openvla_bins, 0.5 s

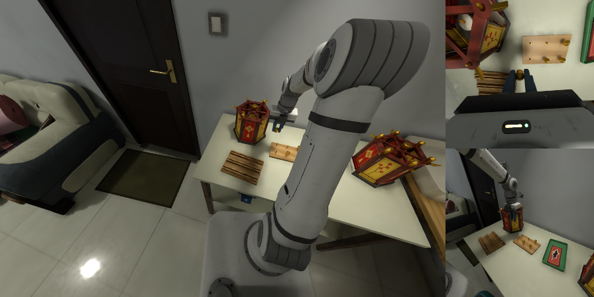R 269 -96 739, 0 61 79, 97 19 -15, 18. Base. Camera 706, 0 -62 -79

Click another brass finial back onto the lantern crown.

78 66 111 128 109 104 0 128 128 128
